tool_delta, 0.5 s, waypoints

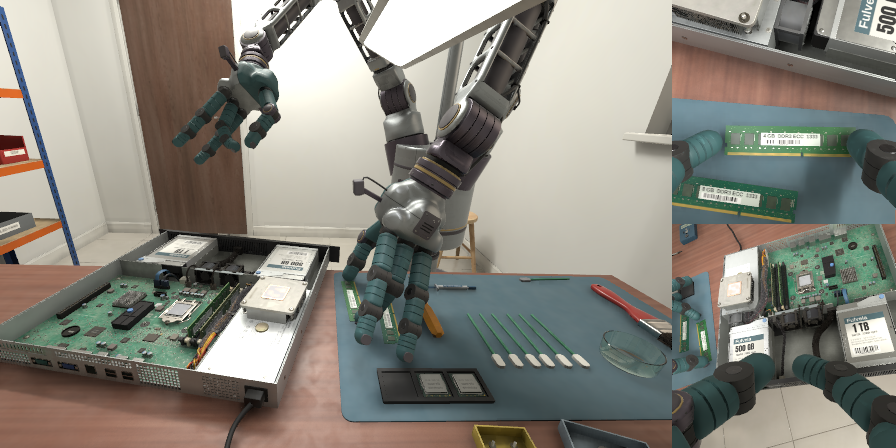R -220 79 745, 5 68 -73, -94 28 20, 15, tips 0 -23 232, 37 160 210, 0 20 234, -37 160 210. L 57 327 504, -48 88 -7, -12 1 99, 117, tips 0 74 232, 37 -164 207, 0 -71 234, -37 -164 207. Camera 358, 1 36 93, 100 -4 0

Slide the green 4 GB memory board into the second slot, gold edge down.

R499500499500500500499t500500500i500506495m500500500r500506495 L500500500500500500477t500486500i500500500m500509500r500500500
